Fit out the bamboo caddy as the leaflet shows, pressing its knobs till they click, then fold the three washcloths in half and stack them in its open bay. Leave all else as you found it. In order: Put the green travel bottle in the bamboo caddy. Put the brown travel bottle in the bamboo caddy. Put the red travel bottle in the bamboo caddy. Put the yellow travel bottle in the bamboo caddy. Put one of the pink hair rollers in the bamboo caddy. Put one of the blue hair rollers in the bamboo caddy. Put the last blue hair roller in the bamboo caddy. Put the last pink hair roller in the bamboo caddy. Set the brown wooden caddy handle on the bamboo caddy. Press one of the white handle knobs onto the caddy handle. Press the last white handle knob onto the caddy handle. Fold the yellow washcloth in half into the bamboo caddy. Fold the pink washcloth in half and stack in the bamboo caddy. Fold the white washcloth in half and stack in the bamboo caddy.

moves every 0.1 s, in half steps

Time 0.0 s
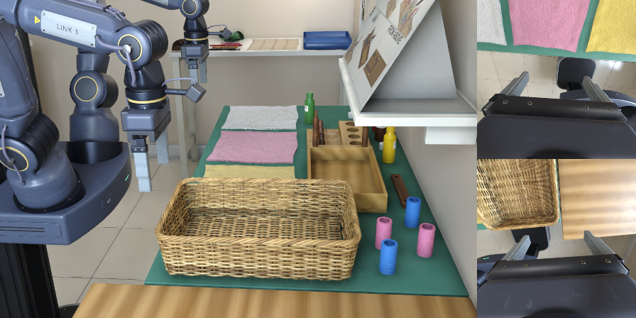C522 R455594470500600500487500401110e383517495 L464599634500600500487500401110e392516655

R498498500 L498498500
B503503500
B509511500
B518521500
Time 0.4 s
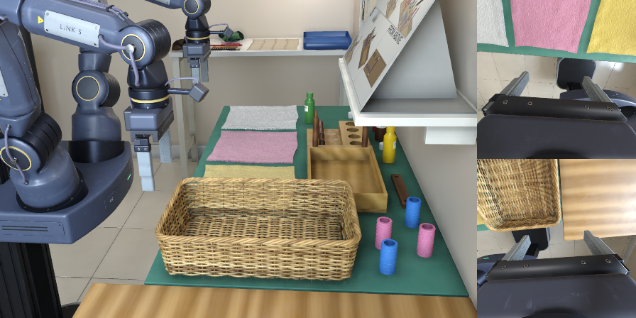C522 R458594472500600500487500401110e385517497 L466599636500600500487500401110e394516656

B526531500
B533538500
B538545500
B539546500
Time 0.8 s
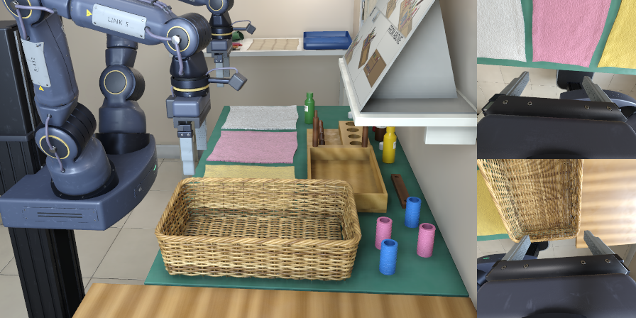C522 R475594488500600500488500401110e400517511 L484599652500600500488500401110e409516670

B539547500
L496498500 B538545500
B534540500
B528532500
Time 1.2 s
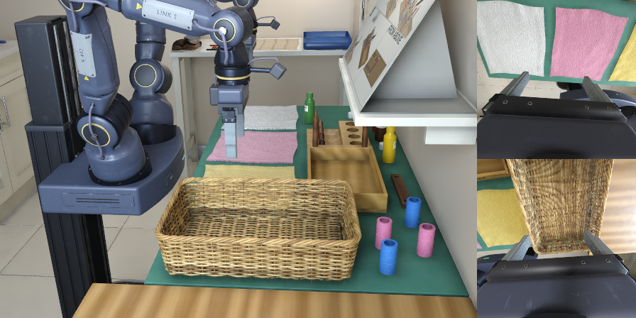C522 R493594505500600500487500401110e419517528 L501599669500600500487500401110e428516687

B520523500
B511513500
hold
R496500498
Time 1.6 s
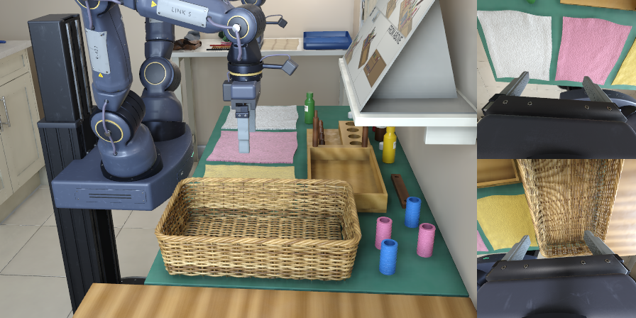C522 R497594509500600500487500401110e425517534 L506599673500600500487500401110e434516693

hold
hold
hold
hold
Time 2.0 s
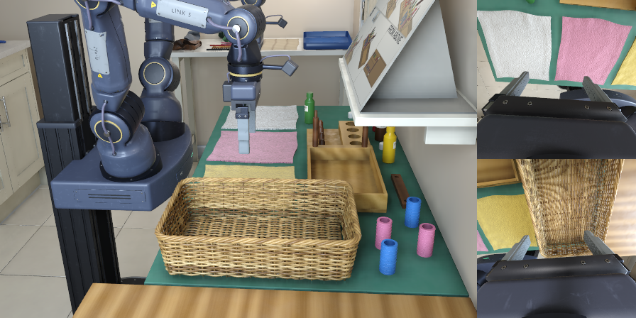C522 R497594509500600500488500401110e425517533 L506599672500600500487500401110e434516693

hold
L514504509500498494495
L531512519499498486485
L549520530499496480500
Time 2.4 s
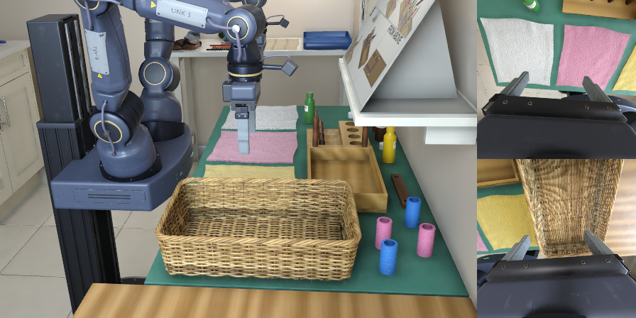C522 R497594508500600500487500401110e425517533 L511601675506600500489500401110e435516693

L560522537497494474475
L566524541497494470500
L568526543499494468485
L570526543499494470500
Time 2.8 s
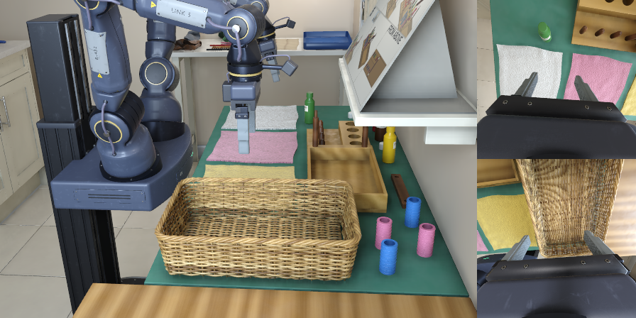C522 R497594509500600500487500401110e425517533 L525607683527596499493501400075e438517693

L566522541497494472495
L557518535497496474500
L539512526499496480500
L517504513
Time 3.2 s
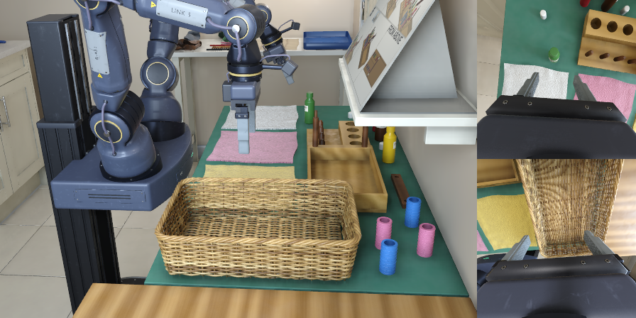C522 R497594509500600500487500401110e425517533 L536610690542591498497500400070e444517693

L504500504
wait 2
L498500500
L500502500500500498497
L510512500
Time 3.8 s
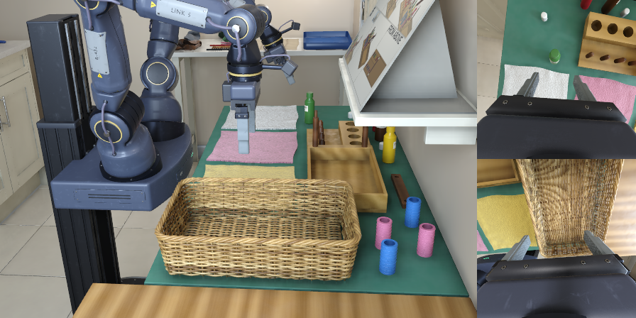C522 R497594509500600500487500401110e425517533 L537611690542591499497500400070e444518693

L524524503
L540540506
L550552506500500500493
L548554506
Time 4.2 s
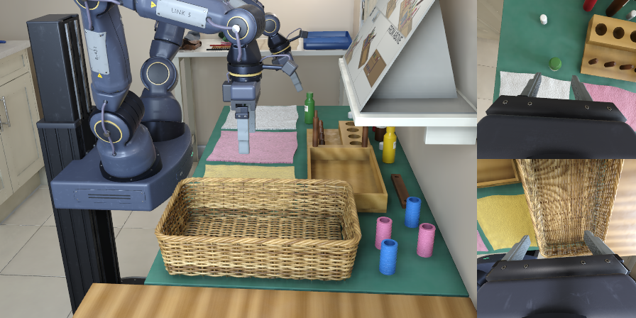C522 R497594508500600500487500401110e425517533 L545619691542591498497500400060e456520693

L538548504
L526540501
L518536501
L514534501
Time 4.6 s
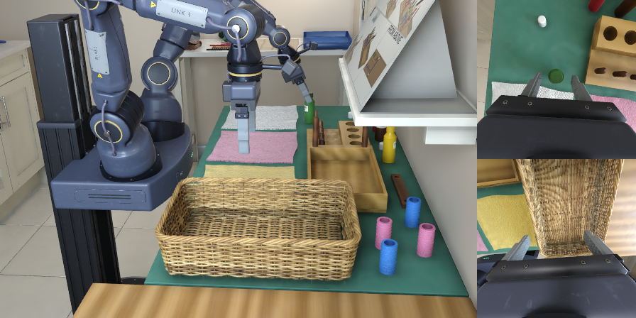C522 R497594509500600500487500401110e425517533 L551628691542591498497500400060e466525693

L514534501
L514528501
L508520500
L504510498
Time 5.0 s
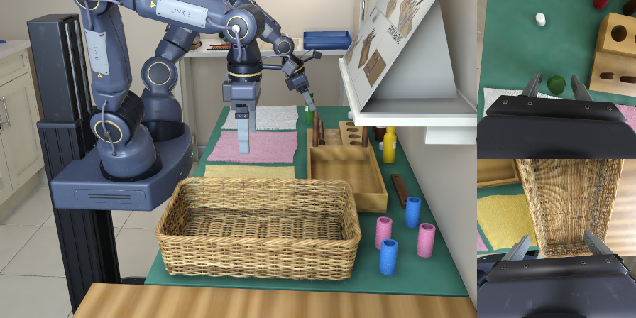C522 R497594509500600500487500401110e425517533 L554635691542591499497500400060e472528693

hold
L498498500
hold
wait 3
L496496500
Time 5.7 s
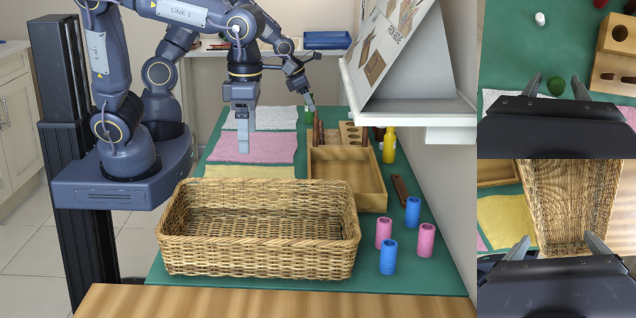C522 R497594509500600500487500401110e425517533 L555635691542591499497500400060e473528693

hold
L498498500
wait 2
L498498500500502500495
hold
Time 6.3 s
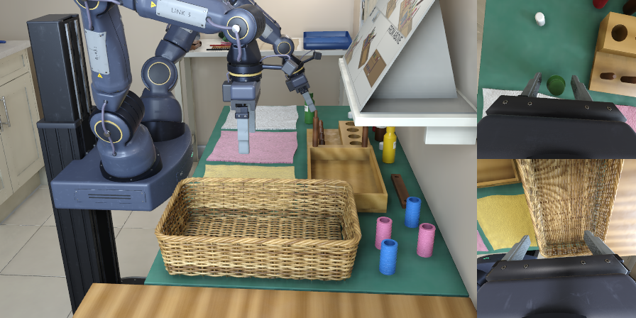C522 R497594509500600500487500401110e425517533 L554635691542591498496500400060e472528693

hold
hold
L498498500500498500495
hold
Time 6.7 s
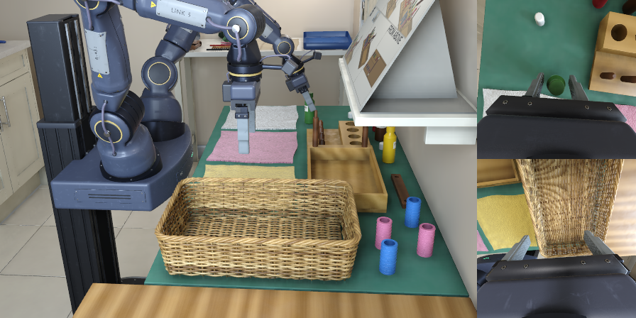C522 R497594509500600500487500401110e425517533 L554635691542591498496500400050e472528693

L498500500500500500495
hold
L498498500500500498495
hold
